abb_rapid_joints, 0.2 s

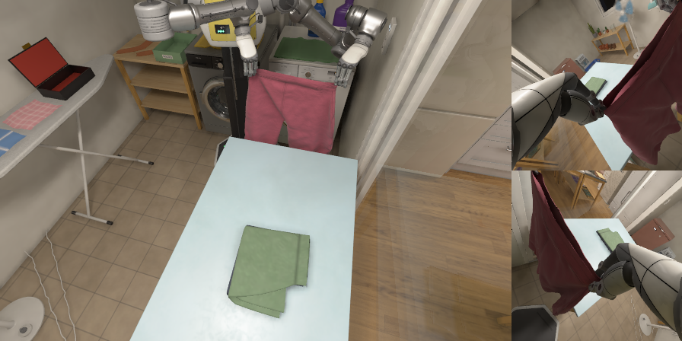R joints 97 19 -73 126 -112 95 -72, 334 93 393, -13 -4 -99, 94 30 -14, 0, tips 17 42 134, 25 55 136, 4 53 136, -12 51 131. L joints -6 51 37 134 87 -92 -13, 427 454 392, 11 -9 -99, -77 63 -14, 0, tips 18 -50 133, 28 -58 137, 5 -47 131, -11 -51 131. Torso joints 883. Base. Camera 1324 158 986, -60 -4 -80, -2 100 -4
T_ROB_R: MoveAbsJ [96.9,19.2,-73.1,125.8,-112.2,94.9,-72.0], vmax, fine, tool0;
T_ROB_R: g_MoveTo 0.0;
T_ROB_R: Set_thumb [17.2,42.4,134.3];
T_ROB_R: Set_index [25.0,55.3,136.0];
T_ROB_R: Set_middle [4.4,52.7,136.0];
T_ROB_R: Set_ring [-11.5,51.3,131.3];
T_ROB_L: MoveAbsJ [-5.6,50.5,36.8,133.6,87.5,-92.0,-13.4], vmax, fine, tool0;
T_ROB_L: g_MoveTo 0.0;
T_ROB_L: Set_thumb [18.4,-49.6,133.4];
T_ROB_L: Set_index [27.5,-57.8,136.8];
T_ROB_L: Set_middle [5.1,-47.4,131.5];
T_ROB_L: Set_ring [-10.9,-50.8,131.4];
Set_torso [883.5];
Set_base [0.0,0.0,0.0];

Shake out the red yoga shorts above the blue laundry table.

T_ROB_R: MoveAbsJ [96.9,19.3,-73.0,125.8,-112.2,94.9,-72.1], vmax, fine, tool0;
T_ROB_R: Set_thumb [21.8,78.4,116.0];
T_ROB_R: Set_index [19.5,33.2,125.6];
T_ROB_R: Set_middle [5.5,40.0,128.6];
T_ROB_R: Set_ring [-11.5,51.9,131.3];
T_ROB_L: MoveAbsJ [-5.6,50.6,36.9,133.6,87.5,-92.0,-13.4], vmax, fine, tool0;
T_ROB_L: Set_thumb [22.2,-81.4,115.8];
T_ROB_L: Set_index [18.9,-31.5,124.6];
T_ROB_L: Set_middle [5.2,-44.9,130.0];
T_ROB_L: Set_ring [-10.9,-51.7,131.4];
Set_base [0.2,-0.1,0.0];
